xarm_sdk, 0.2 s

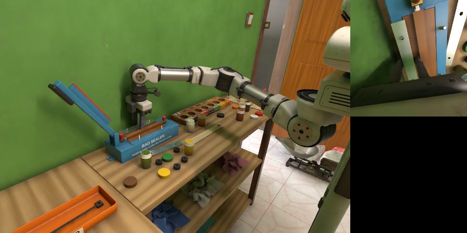R 806 245 72, 8 -1 -100, -100 -1 -8, 34. Base. Camera 149 743 495, 61 -67 -42, -73 -68 4
arm.set_servo_cartesian([806.0, 244.9, 72.1, -175.5, -0.7, -89.6])
arm.set_gripper_position(266)
base.move(0.0, 0.0, 0.0)

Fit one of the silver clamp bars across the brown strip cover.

arm.set_servo_cartesian([803.6, 244.9, 85.7, -175.5, -0.7, -89.9])
arm.set_gripper_position(328)
base.move(-0.1, 0.0, 0.0)
